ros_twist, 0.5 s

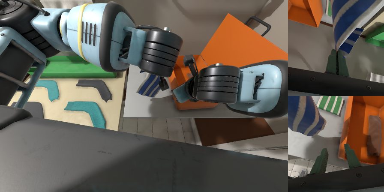R 447 -100 974, 56 10 -82, 55 -79 28, 40. L 516 26 1067, 80 9 -60, -18 98 -9, 2. Base. Head 9 57. Camera 178 11 1307, 53 9 -84, 16 -99 0

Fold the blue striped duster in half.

right_twist: {linear: {x: 0.013, y: -0.051, z: 0.016}, angular: {x: -0.34, y: 0.22, z: 0.57}}
right_gripper: {position: 0.040}
left_twist: {linear: {x: -0.122, y: -0.032, z: -0.010}, angular: {x: -0.19, y: 0.25, z: -0.04}}
left_gripper: {position: 0.000}
cmd_vel: {linear: {x: 0.000, y: 0.000}, angular: {z: 0.000}}
head: {pan: 0.00, tilt: 0.00}
